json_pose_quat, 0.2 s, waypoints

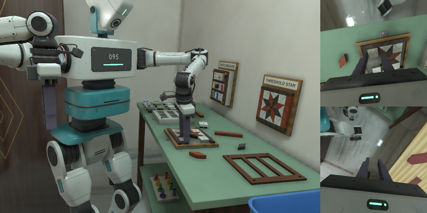R 300 -331 180, 0 0 -100, 97 -25 0, 33. L 410 187 36, -3 21 -98, -81 57 14, 45. Base. Camera 905 -571 392, -63 74 -25, 75 66 6
{"right": {"position": [0.300, -0.331, 0.180], "rotation": [0.001, 0.790, 0.614, -0.001], "gripper": 0.033}, "left": {"position": [0.410, 0.187, 0.036], "rotation": [0.036, -0.452, 0.886, 0.099], "gripper": 0.045}, "base": [0.000, 0.000, 0.000]}

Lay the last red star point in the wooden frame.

{"right": {"rotation": [0.000, 0.790, 0.613, -0.003]}, "left": {"position": [0.406, 0.188, 0.036], "rotation": [0.040, -0.453, 0.886, 0.093]}}
